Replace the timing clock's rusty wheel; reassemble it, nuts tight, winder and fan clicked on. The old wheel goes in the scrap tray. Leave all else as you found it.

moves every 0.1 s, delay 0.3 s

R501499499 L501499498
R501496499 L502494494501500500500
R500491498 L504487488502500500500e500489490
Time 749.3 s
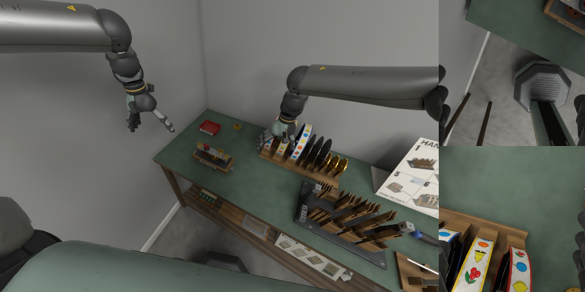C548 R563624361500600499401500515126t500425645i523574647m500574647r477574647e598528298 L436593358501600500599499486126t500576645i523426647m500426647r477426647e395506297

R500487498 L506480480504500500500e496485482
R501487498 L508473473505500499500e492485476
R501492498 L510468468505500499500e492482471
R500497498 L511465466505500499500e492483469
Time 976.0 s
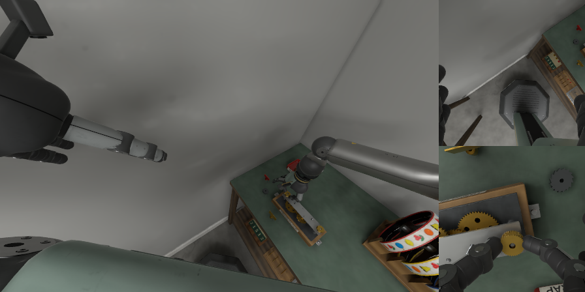C548 R580666324499600500459500591019t500481645i523578645m500518647r477579644e629568275 L460540284507591542599499485126t500576645i523426647m500426647r477426647e381494231

R500499499t500498499m500503499
Rt500494500i500508496m500506500r500508496
Rt500492500i500514492m500506500r500514492
Rt500494500i500514492m500505500r500514492
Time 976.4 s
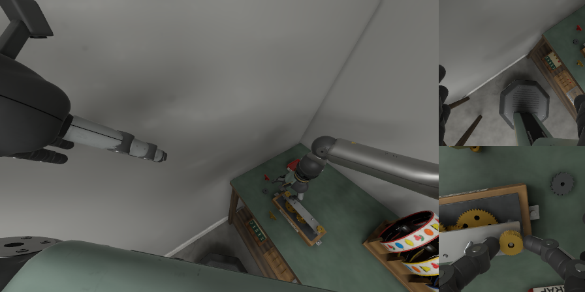C548 R580666324499600500456499590023t500478645i523578645m500519646r477580644e629568275 L460540284507591542599499485126t500576645i523426647m500426647r477426647e381494231

Rt500497500i500513491m500503500r500511492
R500498498500499500500i500510493r500508494
R500490498500495500500i500508495e500488503
R501482496500490500500i500505497e502479502
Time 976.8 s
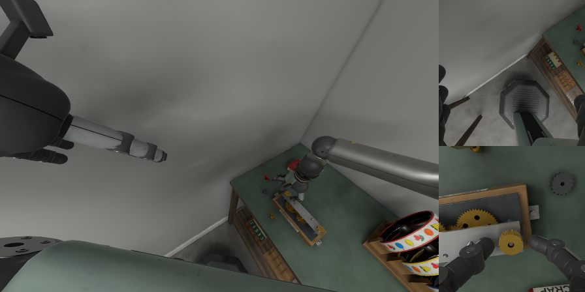C548 R580666324499600500456499590036t500472645i523592637m500525646r477595636e629568275 L460540284507591542599499485126t500576645i523426647m500426647r477426647e381494231

R505481490500482500500i500505496r500504497e506481495
R509484482500473500500r500504496
R515487473500463500500i500503497
R520491466500455500500i500504497r500504497
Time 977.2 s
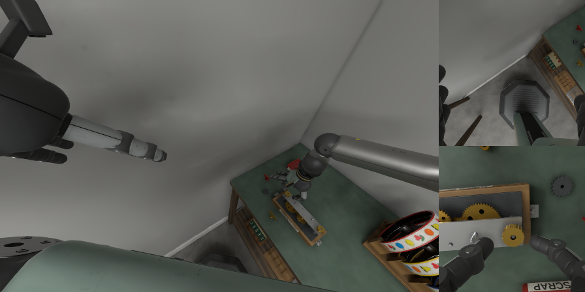C548 R581660322499600500443500582036t500472645i523600632m500526646r477599632e631561274 L460540284507591542599499486126t500576645i523426647m500426647r477426647e381494230

R522495462500452500500
R522497460500449500500
R521499461500450500500i500501499r500501499e514495462
R520500463500453499500
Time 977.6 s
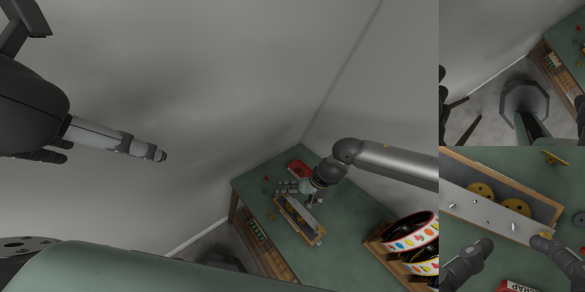C548 R589656309499600500405499532036t500472645i523602630m500526646r477601630e639558261 L460540284507591542599499485126t500576645i523426647m500426647r477426647e381494231

R517501468500459499500
R515502473500465500500
R511501479500473500500
R508501484500480500500
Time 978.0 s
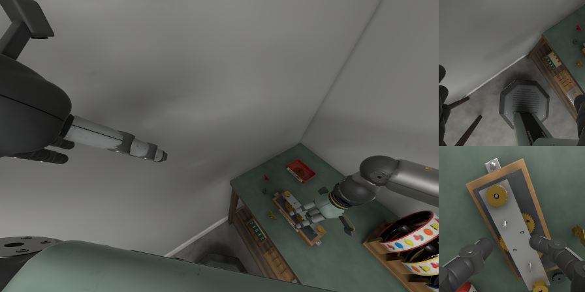C548 R598656294499600500406499465036t500472645i523603629m500526646r477602629e644557244 L460540284507591542599499485126t500576645i523426647m500426647r477426647e381494231

R504500491500489500500
hold
R499499500
R499499500500500499500
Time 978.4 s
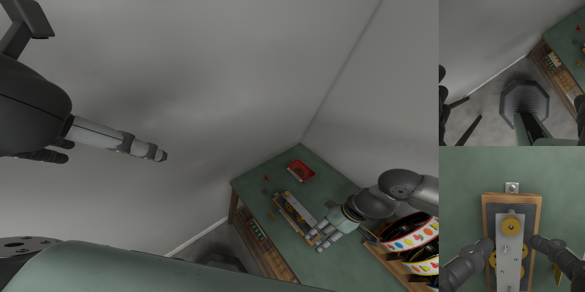C548 R602657287499600500421499438036t500472645i523603629m500526646r477602629e646557235 L460540284507591542599500485126t500576645i523426647m500426647r477426647e381494231

hold
hold
R500507499
R500514499
